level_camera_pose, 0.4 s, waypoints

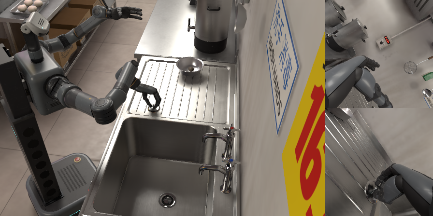R -53 1149 1347, 21 94 -27, 97 -22 -3, 14, tips 16 33 123, 25 64 125, 6 63 124, -14 58 121. L -177 820 1728, 51 -17 -84, -86 -9 -50, 96, tips 17 13 122, 29 -106 123, 6 -107 125, -18 -107 121. Camera 2089, 0 66 75, 100 0 0
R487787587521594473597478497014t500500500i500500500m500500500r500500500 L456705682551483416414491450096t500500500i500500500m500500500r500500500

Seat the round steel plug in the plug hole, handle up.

R494775577514595472595479476000t501508498i500495499m500496498
